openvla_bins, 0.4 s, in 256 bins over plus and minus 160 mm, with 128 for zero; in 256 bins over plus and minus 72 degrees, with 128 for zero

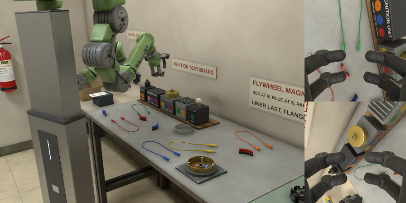R 51 -170 1788, 34 53 77, -18 85 -50, 25, tips 18 -21 131, 18 21 131, -18 21 131, -18 -21 131. L -118 -101 1936, 34 80 50, 89 -44 10, 26, tips 18 21 130, 18 -21 131, -18 -21 131, -18 21 131. Base. Camera 673, -5 -95 -30

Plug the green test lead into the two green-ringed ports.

129 139 132 128 128 128 52 128 128 128 128 128 128 128 128 128 128 128 128 129 139 132 128 128 128 53 128 128 128 128 128 128 128 128 128 128 128 128 128 128 128
